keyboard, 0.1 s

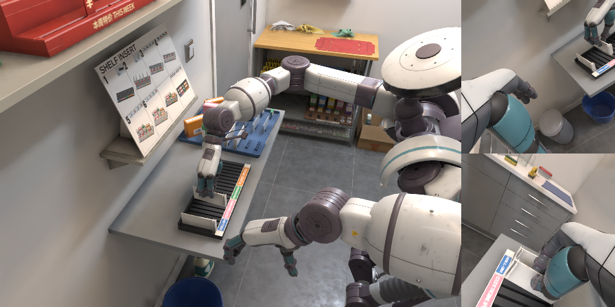R -71 856 905, -2 100 -9, -37 -10 -93, 0, tips 21 49 152, 30 66 154, 5 67 154. L 74 710 512, 0 100 0, 95 0 -33, 119, tips 22 14 152, 30 -130 154, 6 -130 154. Base. Camera 972, 0 61 80, 100 0 0

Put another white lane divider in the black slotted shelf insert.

R> a4 f5 s4 q1
